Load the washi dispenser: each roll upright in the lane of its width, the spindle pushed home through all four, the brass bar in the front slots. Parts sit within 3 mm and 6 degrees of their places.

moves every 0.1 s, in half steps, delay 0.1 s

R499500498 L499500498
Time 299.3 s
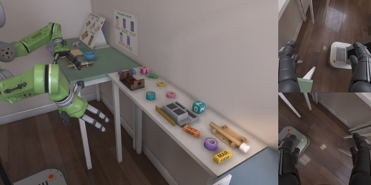C530 R456614397522588541594492467126t518426647i518574647m482574647r482426647e379583407 L402613518536574444423490437126t518574647i518426647m482426647r482574647e335579491

hold
Re500498500 Le501512502
R498498501 L498498501
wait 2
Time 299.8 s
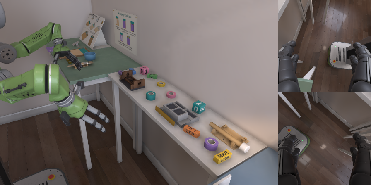C530 R456614397522588541594492467126t518426647i518574647m482574647r482426647e379583407 L402613518536574444423490437126t518574647i518426647m482426647r482574647e336581491

hold
B501499500
B505495499
B513488498
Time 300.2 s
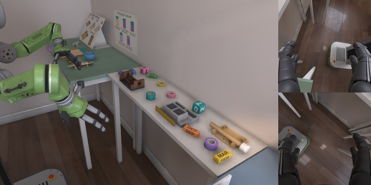C530 R456614397522588541594492467126t518426647i518574647m482574647r482426647e379583407 L402613518536574443423490437126t518574647i518426647m482426647r482574647e336581491

B522480497
B530473496
B537467495
B543462495
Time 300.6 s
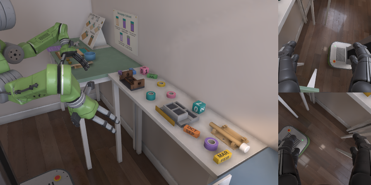C530 R472614393523588541594491466126t518426647i518574647m482574647r482426647e396583404 L419613515536574443422490438126t518574647i518426647m482426647r482574647e353581489

B547458494
B549455494
B550454493
B550455493
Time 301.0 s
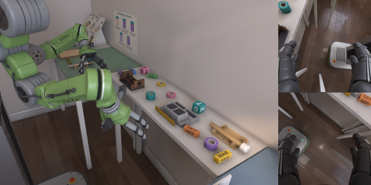C530 R495614387523589540593492465126t518426647i518574647m482574647r482426647e415583400 L445613510535574442421490439126t518574647i518426647m482426647r482574647e374581486

B549456493
B546458494
B542462495
B536468496
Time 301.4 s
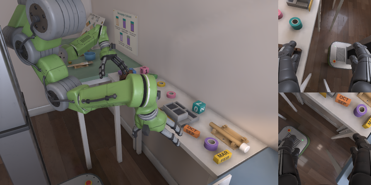C530 R522614380524589540593492463126t518426647i518574647m482574647r482426647e442583395 L474614503533574442420490441126t518574647i518426647m482426647r482574647e402581481

B529474496
B521481497
B512489498
hold
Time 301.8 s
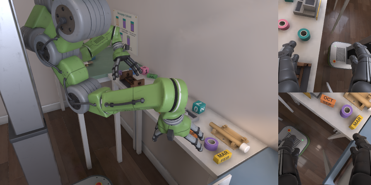C530 R536614375524589540592492462126t518426647i518574647m482574647r482426647e458582391 L489613499533574442419490442126t518574647i518426647m482426647r482574647e420580477

hold
hold
hold
hold
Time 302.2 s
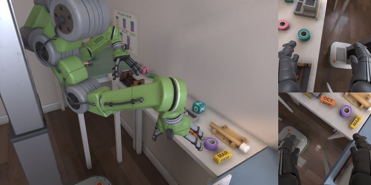C530 R535614375524588540592492462126t518426647i518574647m482574647r482426647e460582391 L488613500533574441419490442126t518574647i518426647m482426647r482574647e421580477

hold
hold
hold
hold
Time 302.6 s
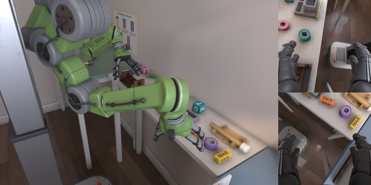C530 R536614375524589540592492462126t518426647i518574647m482574647r482426647e460583390 L489613499533574442419490442126t518574647i518426647m482426647r482574647e421581477

L506500490508512493500t500499500i500501500m500501500r500499500
L515500479514526489500t500493500i500507500m500507500r500493500
L520500474518532487500t500488500i500512500m500512500r500488500
L520502474520532486500t500489500i500511500m500511500r500489500
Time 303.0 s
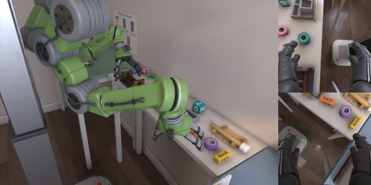C530 R536614375524588540592492462126t518426647i518574647m482574647r482426647e460583390 L491614497530576443413498451123t518569647i518431647m482431647r482569647e422581477

L520502474519532484500t500491500i500511500m500511500r500489500
L520500474517532485500t500494500i500511500m500511500r500489500
L518500475517532485500t500495500i500511500m500511500r500489500
L518500475517532485500t500495500i500511500m500511500r500489500
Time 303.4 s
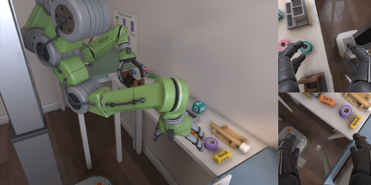C530 R536614375524588540592492462126t518426647i518574647m482574647r482426647e460583390 L496614491524581447404514477094t518557647i518447647m482447647r482553647e423581476

L520500474515532486500t500493500i500511500m500511500r500489500
L520502474515532486500t500492500i500510500m500510500r500490500
L518502475515532486500t500492500i500505500m500505500r500495500
L518502475515532486500t500492500i500504500m500504500r500496500
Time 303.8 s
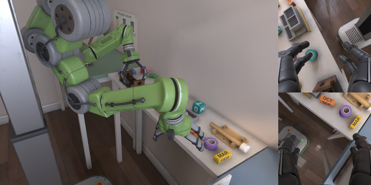C530 R536614375524589540592492462126t518426647i518574647m482574647r482426647e460583390 L500615486520585452403525503073t518548647i518458647m482458647r482542647e424581476

L518500475515532486500t500496500i500501500m500501500r500499500
L518500475515534486500t500495499i500514498m500514498r500486498
L518500475515534486500t500499500i500501500m500501500r500499500
L518502475513534487500t500495499i500505499m500505499r500495499
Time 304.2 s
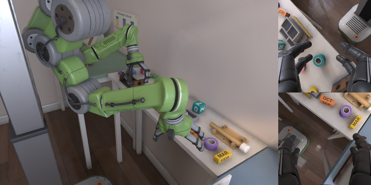C530 R536614375524588540592492462126t518426647i518574647m482574647r482426647e460583390 L504615481518588456409532526061t518542646i518465646m482465646r482535646e426581476

L518502475513532487500t500498500i500494500m500494500r500506500
L518500475515532486500i500496500m500496500r500504500e508494498
L518500475515534486500e507492496
L518500475513534487500e510494497
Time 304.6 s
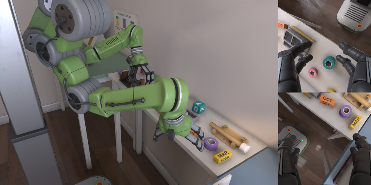C530 R536614375524588540592492462126t518426647i518574647m482574647r482426647e460582390 L508616476516591462422535551062t518540646i518462646m482462646r482538646e428580476

L518502475513534487500e511498496
Re500502500 L518502475513534487500e511496496
L518502475512534488500
L516500476512534488500
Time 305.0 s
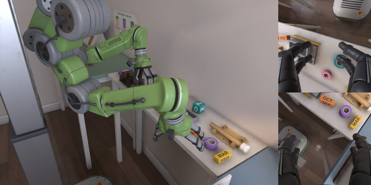C530 R536614375524588540592492462126t518426647i518574647m482574647r482426647e460582390 L512617471515593467441535572063t518540646i518461646m482461646r482539646e431579475

L516500476513534487500
L518500475513534487500
L517502474514534489500
L518500475514536489500
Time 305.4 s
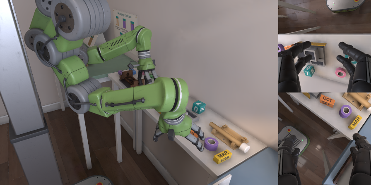C530 R536614375524589540592492462126t518426647i518574647m482574647r482426647e460582390 L517617466515595472464531588063t518540646i518461646m482461646r482539646e433579474

L516502476512536488500
L516500476512534488500
L516502476513534490500
L518500475513536490500
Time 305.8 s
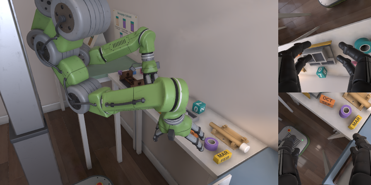C530 R536614375524588540592492462126t518426647i518574647m482574647r482426647e460582390 L521618461516596478490524597063t518540646i518461646m482461646r482539646e436578473

L517500474513536490500
L516500476512534488500
L516502476512534488500
L516502476513536490500
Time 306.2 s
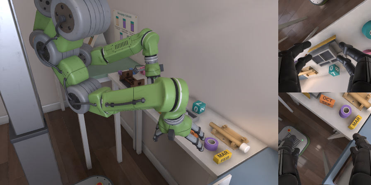C530 R536614375524588540592492462126t518426647i518574647m482574647r482426647e460582390 L525618456517597482517515597063t518540646i518461646m482461646r482539646e439577471

L516502476513536490500
L516500476513534490500
L515502475513534490500
L514500477513532490500
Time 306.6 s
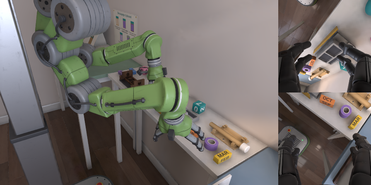C530 R536614375524588540592492462126t518426647i518574647m482574647r482426647e460582390 L529619450520597487545502589063t518540646i518461646m482461646r482539646e442577468

L508500486508522493500
hold
hold
hold
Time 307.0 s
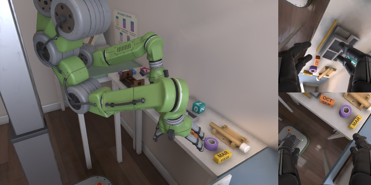C530 R536614375524588540592492462126t518426647i518574647m482574647r482426647e460582390 L531619448522597489554498584063t518540646i518461646m482461646r482539646e443576467

hold
hold
L497498502
hold
hold
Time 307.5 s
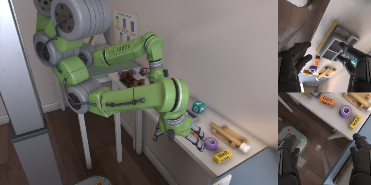C530 R536614375524588540592492462126t518426647i518574647m482574647r482426647e460582390 L531619449522597489554498584063t518540646i518461646m482461646r482539646e443577468

L497498499
hold
L499498498502502499500
L504500491507514496500
L512500481510528494500
L516502476514534492500
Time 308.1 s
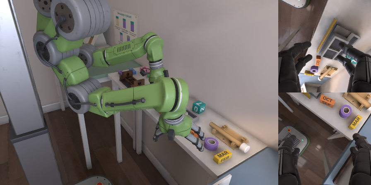C530 R536614375524588540592492462126t518426647i518574647m482574647r482426647e460582390 L531619447523597490559494580063t518540646i518461646m482461646r482539646e443576467

L516502476513536490500
L516502476513536490500
L516500476513536490500
L516500476515534491500
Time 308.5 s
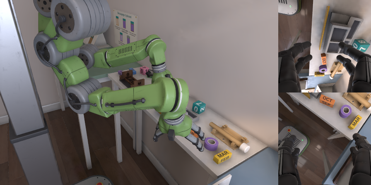C530 R536614375524588540592492462126t518426647i518574647m482574647r482426647e460582390 L536620442526596493577483561063t518540646i518461646m482461646r482539646e446576465

L514502477515534491500
L514502477513536490500
L514502477513536490500
L516500476515534491500
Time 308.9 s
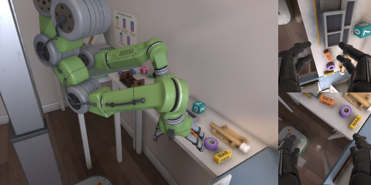C530 R536614375524588540592492462126t518426647i518574647m482574647r482426647e460582390 L540620437531595496589473537063t518540646i518461646m482461646r482539646e447575463

L516500476515534491500
L516502476514534492500
L516500476513534490500
L514500477514534489500
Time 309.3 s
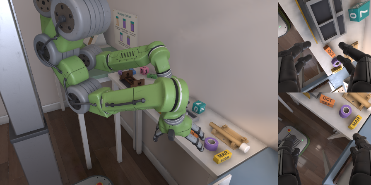C530 R536614375524588540592492462126t518426647i518574647m482574647r482426647e460582390 L544621432536593498593464510063t518540646i518461646m482461646r482539646e450575460

L514502477515536491500
L515502479515536491500
L514500477515534491500
L514500477515534491500
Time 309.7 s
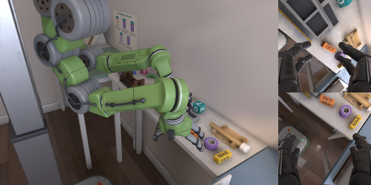C530 R536614375524588540592492462126t518426647i518574647m482574647r482426647e460582390 L548621427541591498589459482063t518540646i518461646m482461646r482539646e451575458

L517502478515534491500
L516502476516534488500
L514502477516534488500
L514500477517534490500
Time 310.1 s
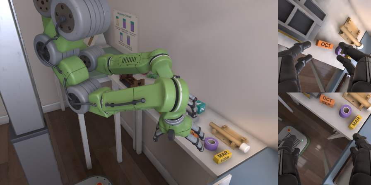C530 R536614375524588540592492462126t518426647i518574647m482574647r482426647e460582390 L552622422547588498578457455063t518540646i518461646m482461646r482539646e453575456

L516500476515534491500
L516502476515534491500
L515502479516532488500
L515500479518532487500
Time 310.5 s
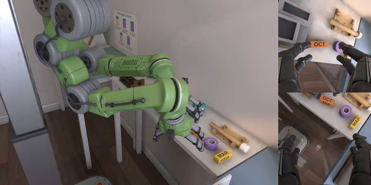C530 R536614375524588540592492462126t518426647i518574647m482574647r482426647e460582391 L557622416553585496559460430063t518540646i518461646m482461646r482539646e454575453

L514502477517532490500
L516500476517534490500
L514502477516534488500
L516502476518532487500
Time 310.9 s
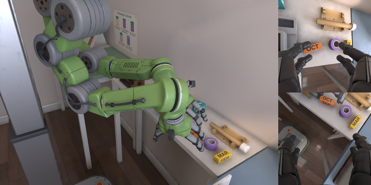C530 R536614375524588540592492462126t518426647i518574647m482574647r482426647e460582391 L561623411558581493537466413063t518540646i518461646m482461646r482539646e456575451

L517502478518532487500
L515502479518532487500
L515500479518532487500
L514502477518532487500
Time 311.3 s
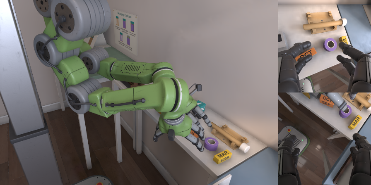C530 R536614375524588540592492462126t518426647i518574647m482574647r482426647e460582391 L564624407563577491516475404063t518540646i518461646m482461646r482539646e457575450

L516500476518532487500
L516502476518532487500
L516500476519532484500
L515502479519530484500
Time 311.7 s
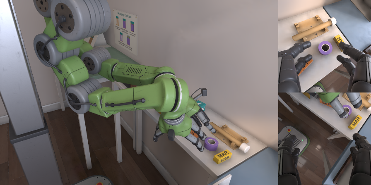C530 R536614375524588540592492462126t518426647i518574647m482574647r482426647e460582391 L569624402567573486491489401063t518540646i518461646m482461646r482539646e459574448

L515500479518528487500
L509500488509518492500
L502498496502508496500
L497500502
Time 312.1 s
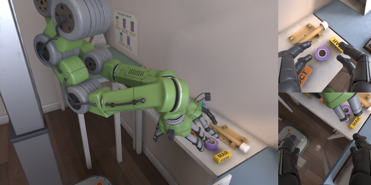C530 R536614375524588540592492462126t518426647i518574647m482574647r482426647e460582391 L572625398570569482474500403063t518540646i518461646m482461646r482539646e461574447

hold
L498502501
L508522502
L519544505
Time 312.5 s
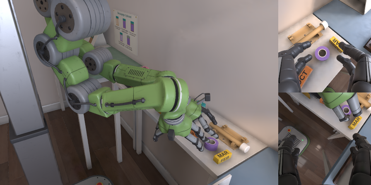C530 R536614375524588540592492462126t518426647i518574647m482574647r482426647e460582391 L572625398570569481474500403063t518540646i518461646m482461646r482539646e461574447

L519550505
L515542502
Re500502500 L510536501500498500500e520490490
L503528501
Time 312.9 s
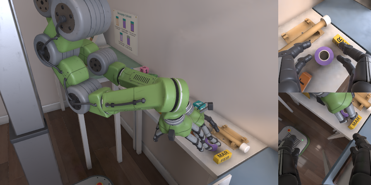C530 R536614375524588540592492462126t518426647i518574647m482574647r482426647e460582391 L576636398569570481474500403063t518540646i518461646m482461646r482539646e466574446

L500514500
L498504501
hold
hold
Lt500495500i500505500m500505500r500495500
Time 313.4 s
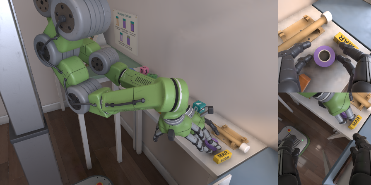C530 R536614375524588540592492462126t518426647i518574647m482574647r482426647e460583391 L577639398569570482475500403063t518540646i518461646m482461646r482539646e468573445

hold
Lt500495500i500505500m500505500r500495500
Lt500495500i500505500m500505500r500495500
Lt500499500i500501500m500501500r500499500
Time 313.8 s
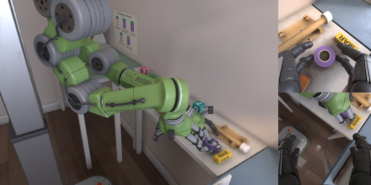C530 R536614375524588540592492462126t518426647i518574647m482574647r482426647e460583391 L577639398569570482475500403052t518534646i518466646m482466646r482534646e468573445

Lt500495499i500507499m500507499r500493499
Lt500492499i500512498m500512498r500488498
Lt500491498i500514497m500514497r500486497
Li500509498
Lt500505501i500493502m500501500r500499500
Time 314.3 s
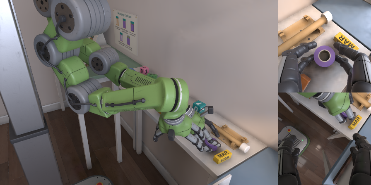C530 R536614375524588540592492462126t518426647i518574647m482574647r482426647e460583391 L577639398569570482475500403033t518526645i518477645m482469646r482531646e468573445

L496492500m500501501
L496484500i500491502
L497470502r500498500
L496454505498498501500m500503499r500497500
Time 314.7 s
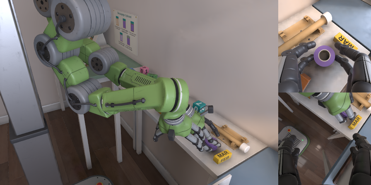C530 R536614375524588540592492462126t518426647i518574647m482574647r482426647e460583391 L577637398570570482475500403044t518530646i518471646m482467647r482532646e467573445

L490442515493492504500m500504499
L483440526489484509500r500496500
L481454527489484509500
L489476513493490504500m500504499
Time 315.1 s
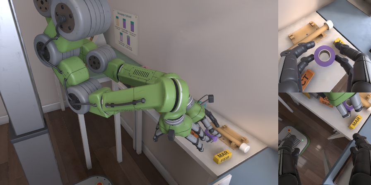C530 R536614375524588540592492462126t518426647i518574647m482574647r482426647e460583391 L575627401568571483481495402045t518530646i518470646m482468647r482532647e464572447

Lr500495500
Lm500505499
hold
Lr500495499
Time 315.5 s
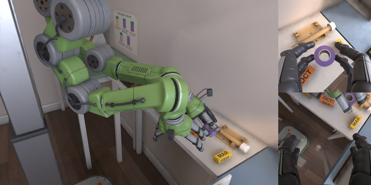C530 R536614375524588540592492462126t518426647i518574647m482574647r482426647e460583390 L574624403568572484485492401045t518530646i518470646m482468647r482532647e463572448

hold
R500496500499498498500t500503500i500498500m500498500r500502500 L492496507498498501500m500505499r500494498
R516488488495488491500t500508500i500492500m500492500r500508500 L479492531491488508500m500506499
R533478473490476483500t500512500i500488500m500488500r500512500 L465490558484478512500
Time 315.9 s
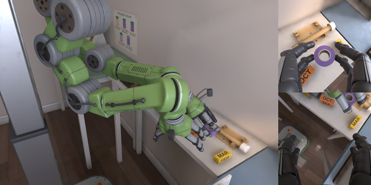C530 R536614375524588540592492463126t518427647i518573647m482573647r482427647e460583390 L574624403568572484485491401045t518530646i518470646m482468647r482532647e463572449

R542472468487470478500t500510500i500489500m500489500r500511500 L459488571480472514500
R542472468485468479500t500508500i500489500m500489500r500511500 L455488573480470517500r500494499
R538474470486468480500t500506500i500489500m500489500r500511500 L455488573478470518500m500507499r500493499
R536476471484470481500t500505500i500489500m500489500r500511500 L454490572478470518500
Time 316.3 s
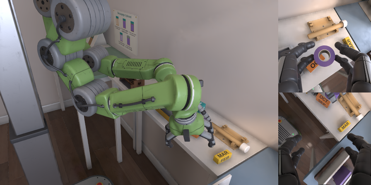C530 R545609369528588538596477483103t518440647i518559647m482559647r482441647e467581386 L566622417563576486505478403045t518530646i518470646m482468647r482532647e455575456

R534478475484470481500t500506500i500489500m500489500r500511500 L454490572480470517500
R533478478484468481500t500507500i500489500m500489500r500511500 L455490573480470517500
R530480480483468482500t500508500i500489500m500489500r500511500 L456490575480470517500m500508499
R527484484483468482500t500508500i500489500m500489500r500511500 L456490575480468517500
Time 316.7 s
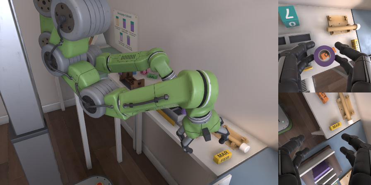C530 R553605363531588535593464509082t518448647i518546647m482546647r482454647e474579381 L557620432557581486528465411045t518530646i518470646m482468647r482531647e447576463

R526486485484468484500t500509500i500488500m500488500r500512500 L455492573480468517500r500492498
R527486486484468484500t500509500i500488500m500488500r500512500 L455494573480470517500m500508499
R525488487482466485500t500509500i500488500m500488500r500512500 L455494573480470517500
R523490491483466487500t500511499i500494499m500494499r500506499 L455494573478470518500
